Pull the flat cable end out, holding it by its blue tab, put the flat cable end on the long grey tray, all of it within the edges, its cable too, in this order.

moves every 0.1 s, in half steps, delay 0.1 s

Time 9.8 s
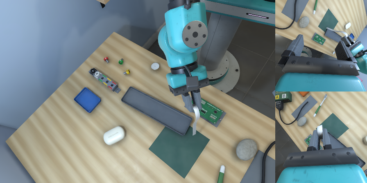C564 R521615289520565427404499473012 L572595281455583467411461523094

R472498520504464505500
R468500521504464505500
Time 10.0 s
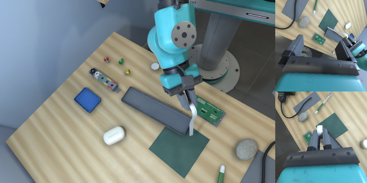C564 R518615292531566432410498457012 L572595281455583467411461523094

R469500523504464505500
R470498520504466505500
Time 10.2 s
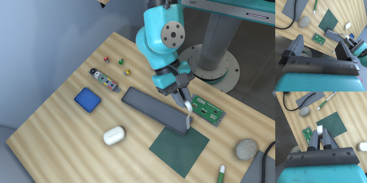C564 R515615294537567436415497448012 L572595281455583467411461523094

R470500514502470506500
R475524507505474506500
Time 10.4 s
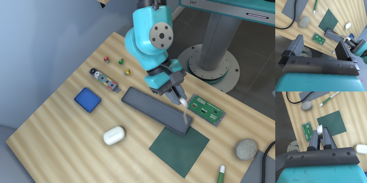C564 R511614297545569444425496434012 L572595281455583467411461523094

R479550506508478504500
R476560509508482504500
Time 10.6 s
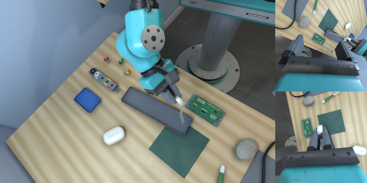C564 R508616298549571450432495427012 L572595281455583467411461523094

R460556517509486505500
R443548531509488508500
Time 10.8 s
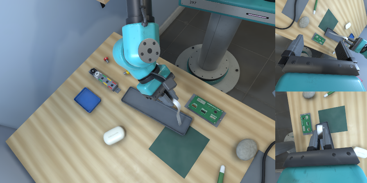C564 R505623299551573456437497422012 L572595281455583467411461523094

R428546541510490510500
R421554546513494513500
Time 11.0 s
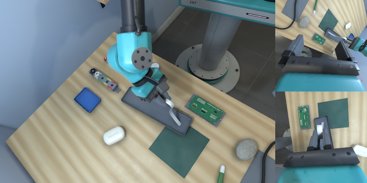C564 R499629302551576461441498419012 L572595281455583467411461523094

R424566546513496515500
R430574544512496518500
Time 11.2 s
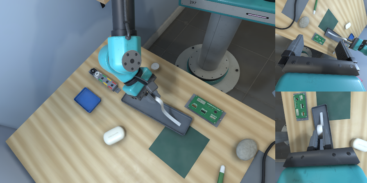C564 R491634307549580466443499418012 L572595281455583467411461523094

R435576540514496520500
R441576535512496518500
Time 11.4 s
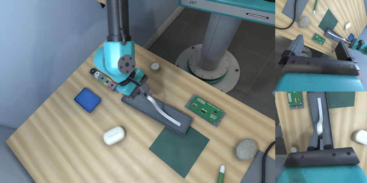C564 R483642312545584470445500417012 L572595281455583467411461523094

R450570531508498516500
R464562522505500512500
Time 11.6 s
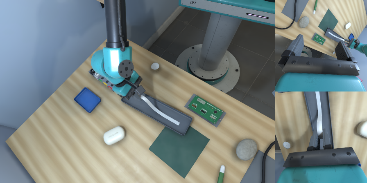C564 R477650316539589475446500416012 L572595281455583467411461523094

R477554516504500507500
R485540510
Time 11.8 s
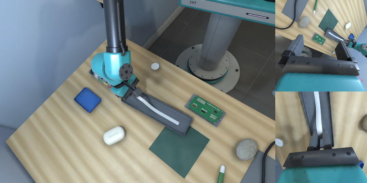C564 R472657318535591477446499416012 L572595281455583467411461523094

R491526508501500502500
R495514504
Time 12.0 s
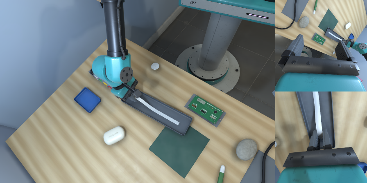C564 R470662320534591478446500416012 L572595281455583467411461523094

hold
hold
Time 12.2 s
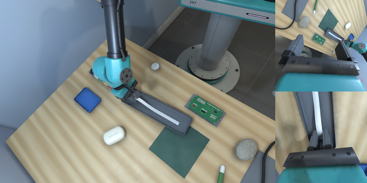C564 R470663320534592478446500416012 L572595281455583467411461523094

R500502500500500500517
hold
hold
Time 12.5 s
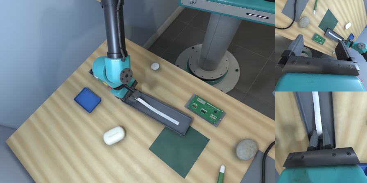C564 R470663320534592478446500416012 L572595281455583467411461523094

hold
hold
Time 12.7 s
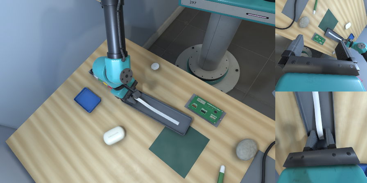C564 R470663320534592478446500416029 L572595281455583467411461523094

R500500500
R498496501
R496488501500500497500
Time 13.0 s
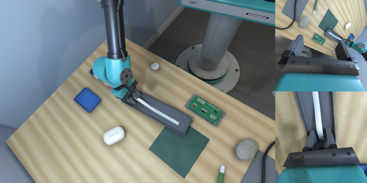C564 R470663320534592478446500416029 L572595281455583467411461523094

R496470501498500494500
R497452503495500491500
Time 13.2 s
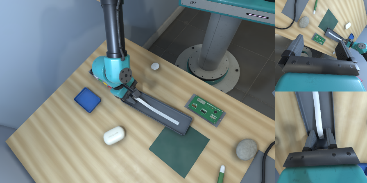C564 R470662320534591478446500416029 L572595281455583467411461523094

R495436504493500488540
R493426504490500482540
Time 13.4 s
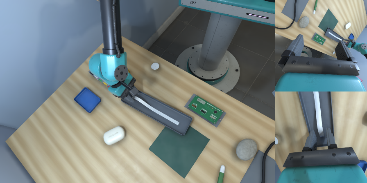C564 R469657320537590477446500416029 L572595281455583467411461523094

R493422504487500477540
R493424504485502476540
